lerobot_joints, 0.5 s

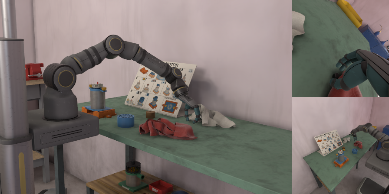R joints 3 58 -22 67 -22 50 91, 563 -253 54, 0 0 -100, -4 -100 0, 30, tips 12 18 104, 20 61 105, 5 61 105. Torso joints 592. Base. Camera -620 -1223 463, 67 72 -20, 73 -68 1
{"j1.pos": 3.4, "j2.pos": 58.2, "j3.pos": -22.5, "j4.pos": 66.8, "j5.pos": -22.3, "j6.pos": 50.5, "j7.pos": 91.2, "grip.pos": 38, "thumb_x.pos": 12.5, "thumb_y.pos": 17.9, "thumb_z.pos": 104.3, "index_x.pos": 19.8, "index_y.pos": 60.9, "index_z.pos": 105.0, "middle_x.pos": 5.3, "middle_y.pos": 61.1, "middle_z.pos": 104.8, "t1.pos": 592.2, "forward.pos": 0.0, "left.pos": 0.0, "turn_left.pos": 0.0}

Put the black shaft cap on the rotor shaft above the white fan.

{"j1.pos": 7.2, "j2.pos": 66.6, "j3.pos": -22.5, "j4.pos": 56.8, "j5.pos": -20.4, "j6.pos": 53.0, "j7.pos": 92.7, "grip.pos": 38, "thumb_x.pos": 12.3, "thumb_y.pos": 17.7, "thumb_z.pos": 104.3, "index_x.pos": 19.8, "index_y.pos": 61.0, "index_z.pos": 105.0, "middle_x.pos": 5.3, "middle_y.pos": 61.1, "middle_z.pos": 104.8, "t1.pos": 592.3, "forward.pos": 0.1, "left.pos": -0.1, "turn_left.pos": 0.0}
